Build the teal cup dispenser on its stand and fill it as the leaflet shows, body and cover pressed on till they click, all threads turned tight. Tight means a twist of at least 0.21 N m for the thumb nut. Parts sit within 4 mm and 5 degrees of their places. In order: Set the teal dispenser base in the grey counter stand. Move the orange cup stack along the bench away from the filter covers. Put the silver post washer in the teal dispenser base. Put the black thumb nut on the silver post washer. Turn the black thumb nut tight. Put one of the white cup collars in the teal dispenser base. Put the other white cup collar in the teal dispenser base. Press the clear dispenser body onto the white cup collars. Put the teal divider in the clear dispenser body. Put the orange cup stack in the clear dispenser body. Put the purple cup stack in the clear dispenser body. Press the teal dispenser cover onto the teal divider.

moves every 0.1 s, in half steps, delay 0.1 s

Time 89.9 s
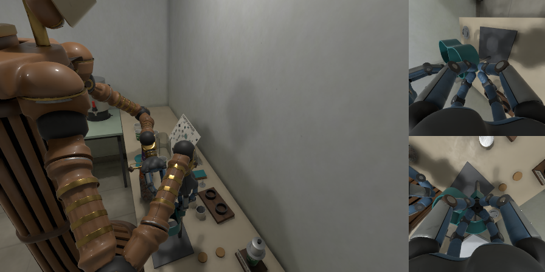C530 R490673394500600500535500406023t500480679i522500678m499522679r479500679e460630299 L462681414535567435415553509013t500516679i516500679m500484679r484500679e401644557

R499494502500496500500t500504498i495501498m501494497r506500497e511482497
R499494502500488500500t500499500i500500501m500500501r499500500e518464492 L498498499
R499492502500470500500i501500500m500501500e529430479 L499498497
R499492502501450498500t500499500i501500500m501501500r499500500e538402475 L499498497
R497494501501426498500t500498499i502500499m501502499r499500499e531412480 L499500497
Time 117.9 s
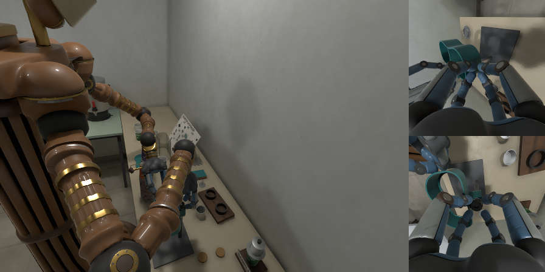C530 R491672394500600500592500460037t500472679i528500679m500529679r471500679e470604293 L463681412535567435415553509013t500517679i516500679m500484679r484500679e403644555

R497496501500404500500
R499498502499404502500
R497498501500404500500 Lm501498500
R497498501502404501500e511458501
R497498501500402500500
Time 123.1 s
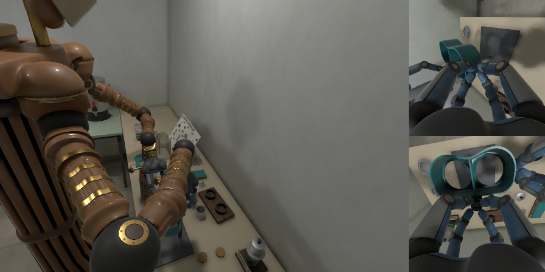C530 R490672394500600500541500591027t500476679i522503678m497522677r476498679e475585293 L463681412535567434415553509013t500517679i516500679m501484679r484500679e403644556

R497500501500460500500t500497500i506497500m503506501r497501500
Rm503506501r498501500
Ri502499501m501503501
hold
Rt500505500i497500501m500496500r504500500
Ri495500500m500495500r505500500
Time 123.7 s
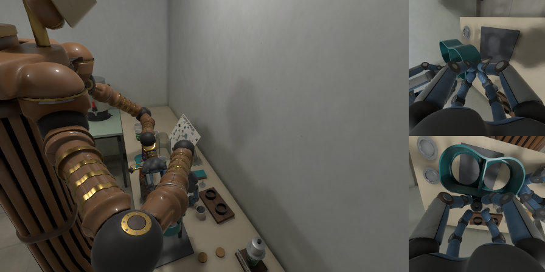C530 R490672394500600500516500599037t500472679i528500679m500529679r472500679e476581293 L463681412535567435415553509013t500517679i516500679m500484679r484500679e403644556

R497500501t500505500i494500500m500495500
R497504501t500505500i494500500m500495500r505500500 Lm500498500
R497504501t500505500i494500500m500494500r505500500
Rt500502499i498500499m500498499r502500499
Rt500506496i491499495m500491495r509500495
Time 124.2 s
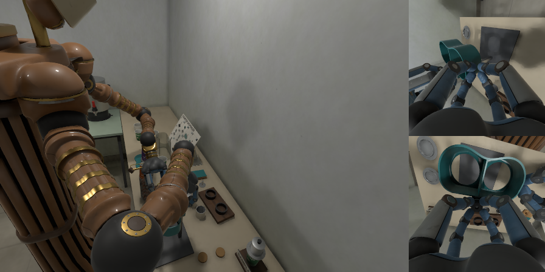C530 R490673394500600500516500599025t500479680i522500680m500523680r477500680e476581293 L463681412535567435415553509013t500517679i516500679m500484679r484500679e403644556

Rt500511493i484499490m500484490r516500490
Rt500514492i481500489m500481489r519500489
R497500501500504500500t500513493
R497498501500514500500
R497498501500522500500
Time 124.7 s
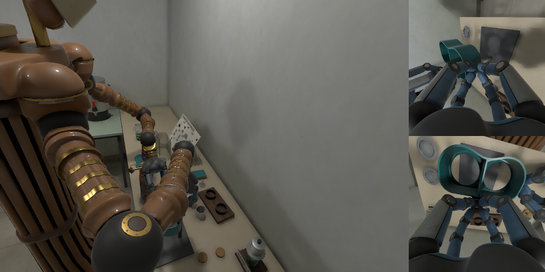C530 R490673394500600500517500599022t500480678i521500678m500521678r479500678e476581293 L463681412535567435415553509014t500517679i516500679m500483679r484500679e403644556

R497500501500524500500
R497498501500524500500
R496498503501522498500
R495500502501520498500i481503490m496482490r517496491 Lm500499501
R495498502500520500500
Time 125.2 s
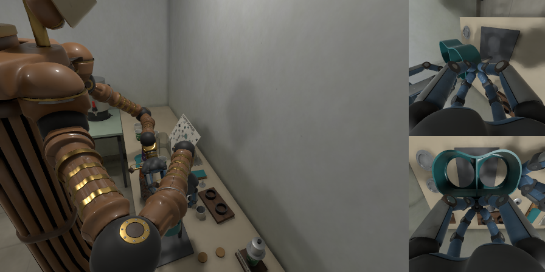C530 R490673394500600500537500593022t500480678i521498678m503521678r479502678e475584293 L463681412535567435415553509014t500517679i516500679m500483679r484500679e403644556

R496498503498518499500i481505490m494482490r517494491
R496498503498518499500
R496498503500518500500i481507490m492482490r517492491 Lm501499501
R496500503500514500500
R495500502500510500500i481509489m490482490r516490491
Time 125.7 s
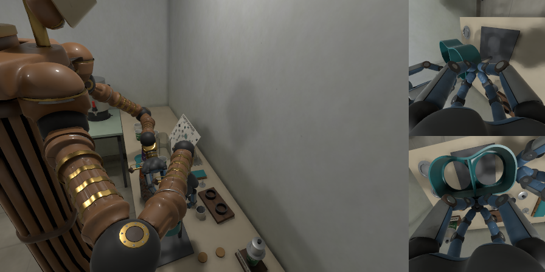C530 R491673394500600499552501586022t500480678i521496679m505521678r480504678e475586293 L463681412535567435415553509013t500517679i516500679m500484679r484500679e403644556

R495500502500508500500 Lm501499501
R496500503500510500500i481511489m488482490r516488491
R497498501500500500500 L497498501
Rt501512493i481512489m487482490r516487490 Lm501499500
hold
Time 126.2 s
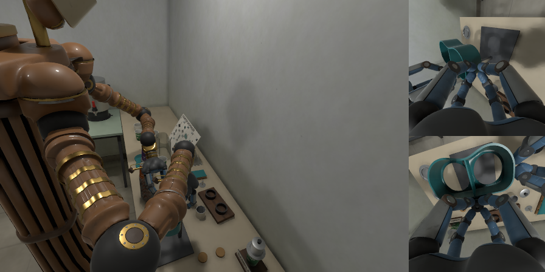C530 R491673394500600499554501584022t500480678i521497679m504521678r480503678e475587293 L463681412535567435415553509013t500517679i516500679m500484679r484500679e403644556

Lm501499500
Rt501512494i481512489m487482490
Rt501509496i486507493m493487494r512493494
Rt500503499i496503498m497496498r504497498
R497496501t500499500i501500500m500501500r499500500
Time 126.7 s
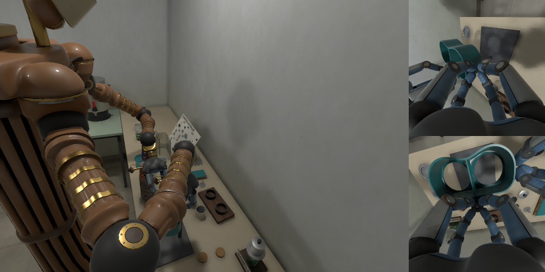C530 R490673394500600499553501585022t500480678i521498679m503522678r479502678e475587293 L463681412535567435415553509013t500517679i516500679m500484679r484500679e403644556

Rt500498500i501500500r499500500
Rt500498500i501501500m499501500r498500500
Rt500497500i502501500m499502500r497500500
Rt500495500i503501499m499504499r496499500
Rt500494500i503501499m499503499
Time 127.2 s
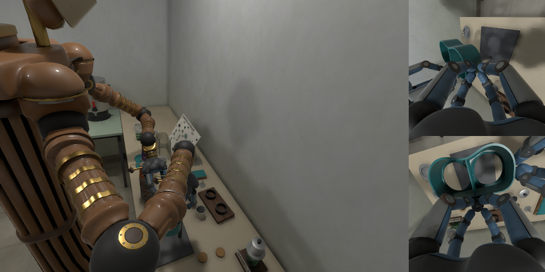C530 R491673394500600499554501584027t500478678i524497679m504524679r477503678e475587293 L463681412535567435415553509013t500517679i516500679m500484679r484500679e403644556

Rm500501500r499500500
Rt500498500i501500500
Rt500501500
R497496501 Lm500499500
R497494501
R497492501i500501500m499500500r499499500
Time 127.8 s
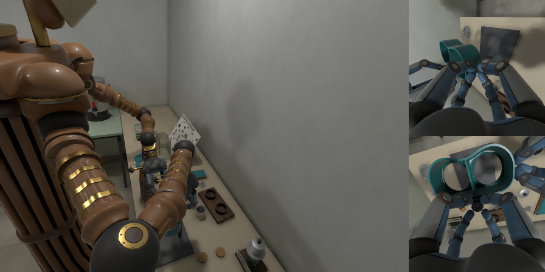C530 R490672394500600499555501584033t500474678i527498678m504526679r474503678e475587293 L463681412535567435415553509013t500517679i516500679m500484679r484500679e403644556

R497492501t500499501m498501500r498498501
Ri501502501m497501500
hold
Rr499499500
hold
R497496501t500497500i503500500m500503500r497499500 L496498503t500503500i504500500m500496500r496500500
R497484501t500491500i508500500m500509500r491500500 L492490511t500509500i510500500m500489500r490500500
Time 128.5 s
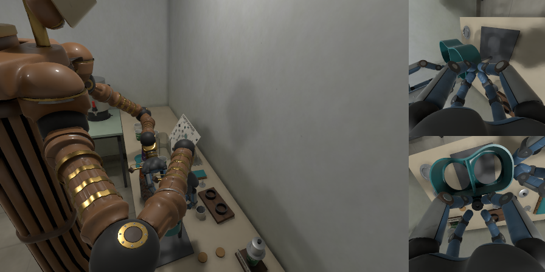C530 R491671394500600499555501584035t500473679i528500679m500527679r472500679e475586292 L463681412535567435415553509014t500517679i516500679m500483679r484500679e403644556

R499468497500498500500t500490500i509500500m500510500r490500500 L487478525t500514500i515500500m500485500r486500500
R509446487500494500500 L483456541499498502500t500517500i517500500m500483500r483500500
R527432471500488500500 L484436555500496504500t500517500i518500500m500483500r482500500
R551436448500478500500 L495424572500492509500t500517500i519500501m500482501r481500501e490436556
R570448429500470500500 L501422587500488516500t500517500i519500501m500482501r481500501
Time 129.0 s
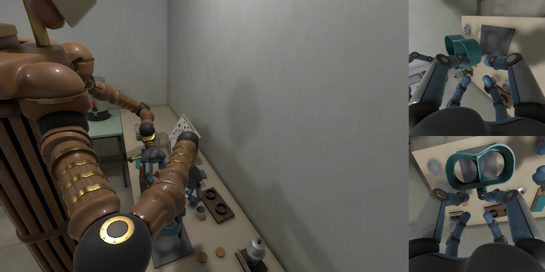C530 R495659389500600499548501587056t500462679i537500679m501537679r462500679e472579290 L460670423535568435414551507057t500539679i537500678m500462678r463500678e399639563

R581458416500466500500 L499432599499488518500t500517500i518500500m500482500r481500500
R582464415500462500500e459470471 L492446612499486518500
R579470416501458498500e467476480 L484458619500484516500r493500500
R579472416499458497500e475486484 L476468621499484518500i503500500
R580478414499458497500e486492492 L475474623499484518500
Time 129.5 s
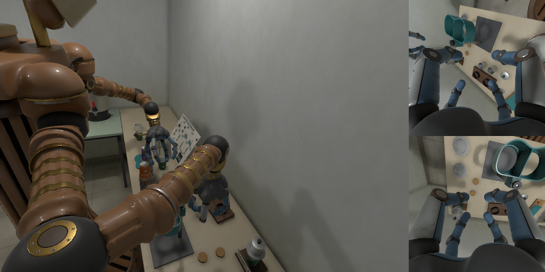C530 R515650369499600501519500598056t500462679i537500679m501538679r462500679e460570281 L459656449533572439408538496097t500558679i557500679m500442679r442500679e385620581

R582486415498460499500e496496498 L473480622501484519500
R582490415498464499500e502498501 L467484621501484519500
R578498419499468497500e505506503 L461488620501482519500
R564508432497474496500e509506505 L451490617501482519500
R548516449497482496500 L444492613501482519500
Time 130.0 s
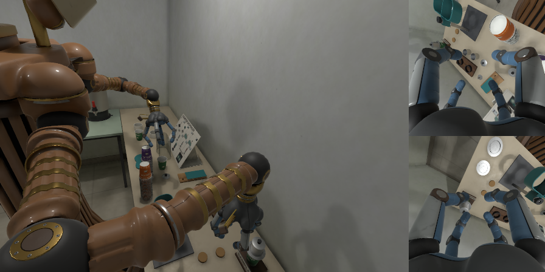C530 R538647345499600501483498598056t500462679i537500679m501538679r462500679e457569279 L451651481530578445405523480098t500559679i558500679m500441679r441500679e355606593

R528518469497490496500 L437494609501480519500
R511518488496496498500 L433496607503478520500e387460494
R501510498 L428498604502476522500e389456488
L426500603502476522500e394452482
L425502602502474522500e398456475
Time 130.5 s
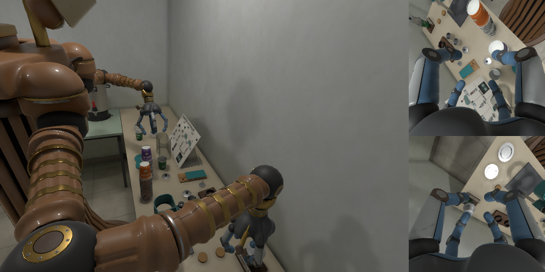C530 R546651337500600500474500596056t500462679i537500679m501538679r462500679e459572280 L432650513526584452409505459098t500559679i558500679m500441679r441500679e321595592

L425504602504472522500e409456471
L424506600504470522500e415454468
L425510598504468522500e425454466
L427512602506466523500e437452469
L431514604506466523500e447456472
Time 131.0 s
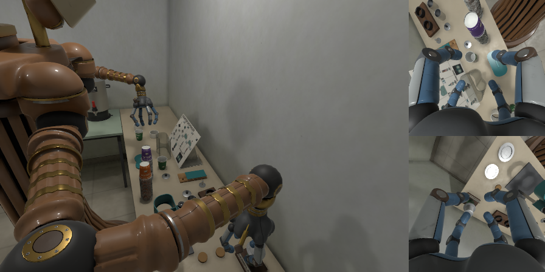C530 R546651337500600500474500596056t500462679i537500679m501538679r462500679e459572280 L411652541522589461425490435098t500559679i558500679m500441679r441500679e295584582

L436514606507466522500e457460475
L441516605507466522500e471454482
L450516598507470517500e491418491
L454516589506472514500e503404495
L456516590506472514500e513410498
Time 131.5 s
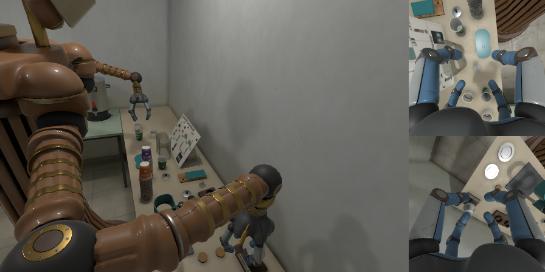C530 R545651338500600500474500596056t500462679i537500679m501538679r462500679e459572280 L396656568516594470450481415098t500559679i558500679m500441679r441500679e284570576

L456518599509470514500e514436499
L453520604509470514500e507466499
L451524608509470514500e504490502
L452528610509470514500e508500506
L452530610509470512500e513504509
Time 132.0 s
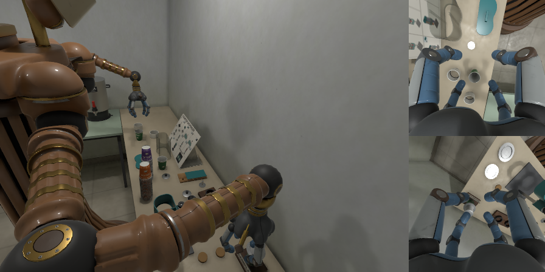C530 R546651338500600500474500596056t500462679i537500679m501538679r462500679e459572280 L383662596510597479478481404098t500559679i558500679m500441679r441500679e285556575

L455532610509468509500e515506510
L453534609509470509500
L454536607510472510500
L454540607510472510500e524522519
R498500499 L455546605510474507500e525528520
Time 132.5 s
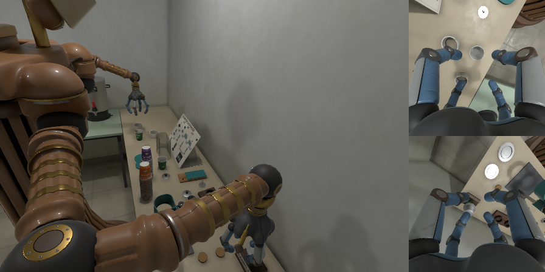C530 R546651338500600500474500596056t500462679i537500679m501538679r462500679e459572280 L371672626506599487507487401098t500559679i558500679m500441679r441500679e289560578

L458550604510476507500e531538523
L457556602510476507500e532544522
L459560598511476506500e537552524
L461570590511478506500e540558524
L465580581509482505500e545568522
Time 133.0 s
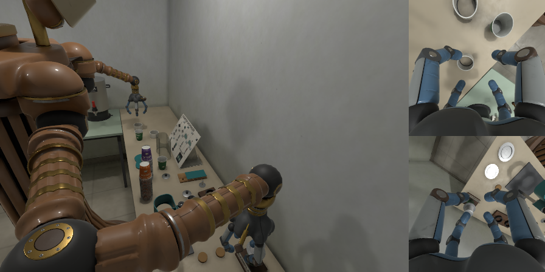C530 R546651338500600500474500596056t500462679i537500679m501538679r462500679e459572280 L359687655502600494531494405098t500559679i558500679m500441679r441500679e297571584

L473582563509484505500e541576517
L484576539508488502500
L492564519506492501500
L497546505
L501524498
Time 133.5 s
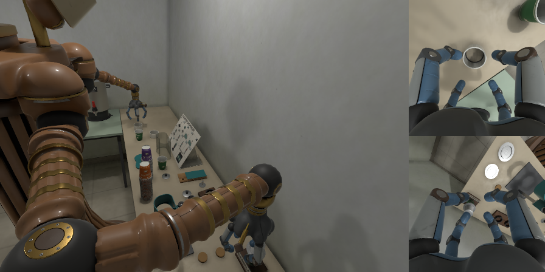C530 R545651338500600500474500596056t500462679i537500679m501538679r462500679e459572280 L353706668500600498542498409098t500559679i558500679m500441679r441500679e306589587

L500510496
hold
hold
hold
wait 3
R500500496
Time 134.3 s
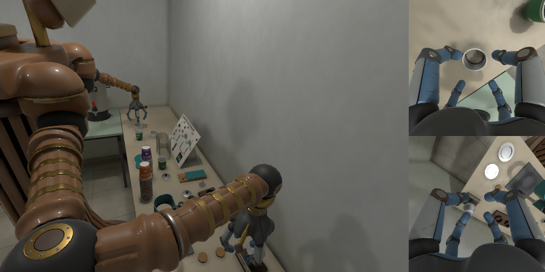C530 R546651338500600500474500596056t500462679i537500679m501538679r462500679e459572280 L353709668500600499542500409098t500559679i558500679m500441679r441500679e307591587

R501500494 L500496496
hold
hold
hold
L499506502
L500512504
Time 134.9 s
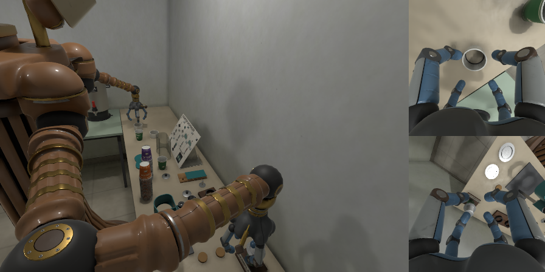C530 R546651337500600500474500596056t500462679i537500679m501538679r462500679e459572280 L353708667500600499542500409098t500559679i558500679m500441679r441500679e307591587

L498524508
L498536508503498499500
L498548504
L497552501e526534503
L498548499
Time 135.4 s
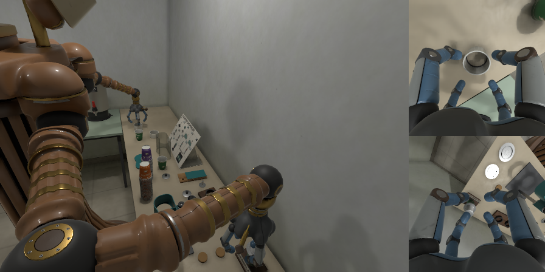C530 R546651337500600500474500596056t500462679i537500679m501538679r462500679e459572280 L353717669500600500543500410098t500559679i558500679m500441679r441500679e310598588

L500536500
L499524497
L499512497
L499504497
hold
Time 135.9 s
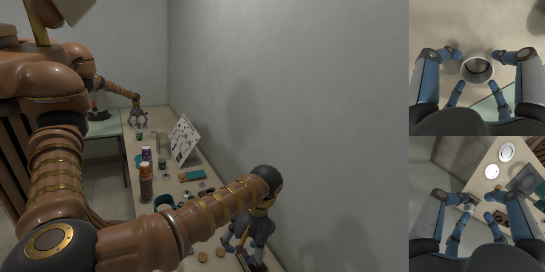C530 R546651337500600500474500596056t500462679i537500679m501538679r462500679e459572280 L353726669500600500543500410098t500559679i558500679m500441679r441500679e314604587

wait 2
Lt500497500i497500500m500502500r503500500
Lt500495500i495500500m500505500r505500500
Lt500495500r505500500
Lt500495500i495500500m500505500r505500500
Lt500495500i495500500m500504500r505500500
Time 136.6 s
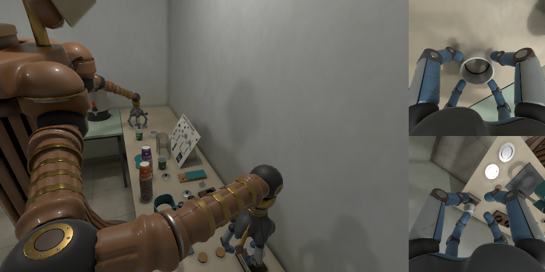C530 R546651337500600500474500596056t500462679i537500679m501538679r462500679e459572280 L353726670500600500543500410090t500554679i555500679m500445679r445500679e314604587

Lt500495500i495500500m500504500r505500500
Lt500495500i495500500m500504500r505500500
Lt500495500i495500500m500504500r505500500
Lt500499500i499500500m500501500r502500500
Lt500496498i494500498m500506498r506500498
Lt500493497i489500496m500510497r511500496
Lt500491497i487500496m500512497r513500496
Lt500492498
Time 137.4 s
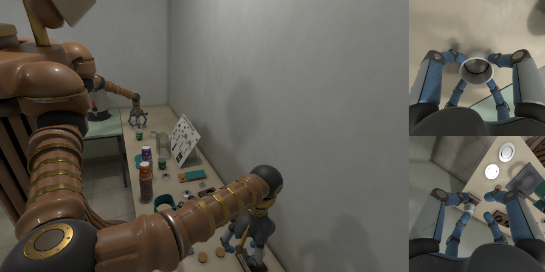C530 R546651337500600500474500596056t500462679i537500679m501538679r462500679e459572280 L353727670500600500543500410077t500547678i548500678m500451678r451500679e314604587

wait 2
L498484499
L499466497500502500500
L502438492500506500500e476454503
L505416482500512500500e465432502
R497500496 L516404458500520500500e455422499
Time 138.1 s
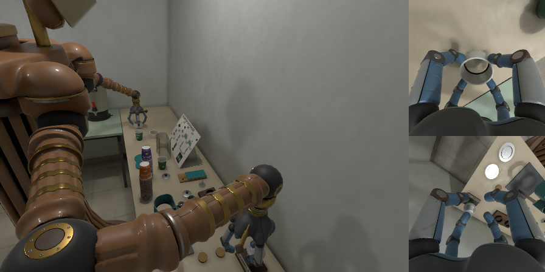C530 R546651338500600500474500596056t500462679i537500679m501538679r462500679e459572280 L354717669500600501540501408077t500547679i548500679m500451678r451500679e311599587

L527404433499528502500e448418488
L534412416497534501500e455422487
L537420406497538501500e462428486
L540432401497540501500
L541438397497542501500e475440484
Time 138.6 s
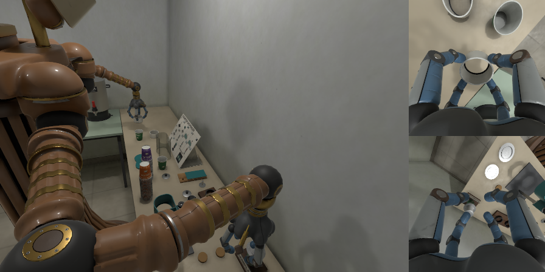C530 R546651337500600500474500596056t500462679i537500679m501538679r462500679e459572280 L361696652499600502515502401077t500547679i548500679m500451678r451500679e297577584

L543442398497546501500e485442490
L544446397496548500500e491446491
L544448397496548500500
L544456392496550503500
L543454394496552503500e512458499
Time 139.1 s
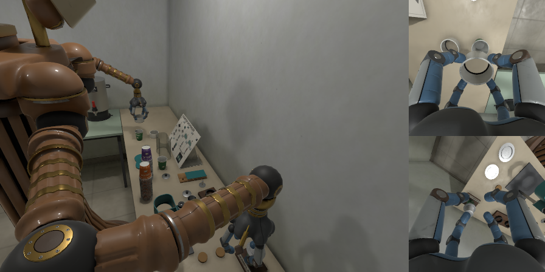C530 R546651337500600500474500596056t500462679i537500679m501538679r462500679e459572280 L374680621498600502468501405077t500547679i548500678m500451678r451500679e292561580

L542456396496554503500e515460501
L544458397496554503500e522464505
L547460396496556503500e525470509
L546462398496556503500e536472513
L545464399496556503500e540470515
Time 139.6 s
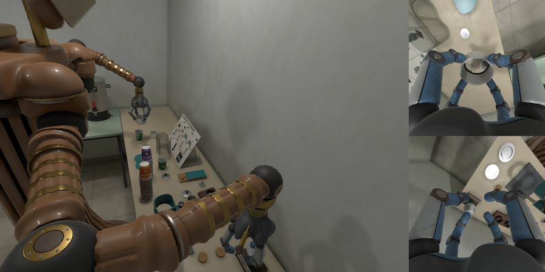C530 R546651337500600500474500596056t500462679i537500679m501538679r462500679e459572280 L387668593497600503426499433077t500547679i548500679m500451678r451500679e296550581

L549466401495558502500e551478518
L551466400495560502500e557482521
L554468404496560503500e568482525
L556468408496560503500e582484526
L558470409496560503500e591490526
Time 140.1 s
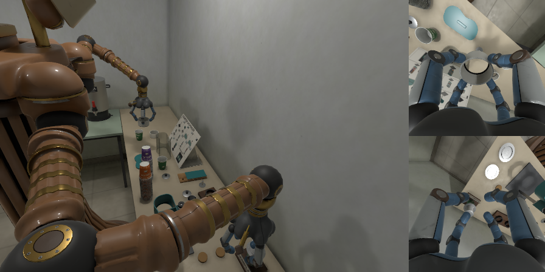C530 R546651337500600500474500596056t500462679i537500679m501538679r462500679e459572280 L401659567495600503402496483077t500547679i548500678m500451678r451500679e310543585

L560472410496558503500e598492525
L558472409496558503500e607494521
L558474404495558502500e614498516
L555476402495556502500e620502510
L553476401496554503500e624502505
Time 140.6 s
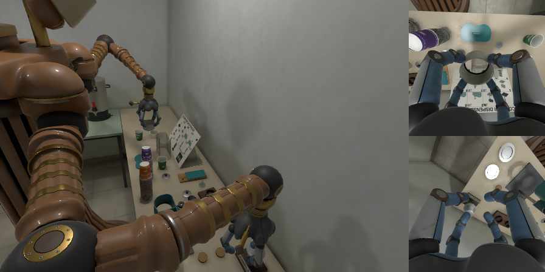C530 R546651337500600500474500596056t500462679i537500679m501538679r462500679e459572280 L418652541494600503408494538077t500547679i548500678m500451678r451500679e338540591

L552478399496554503500e631504498
L547480396494554503500e627506491
L539480394494554503500e626506481
L529480391495554502500e623506473
L526480389495554502500e626510463
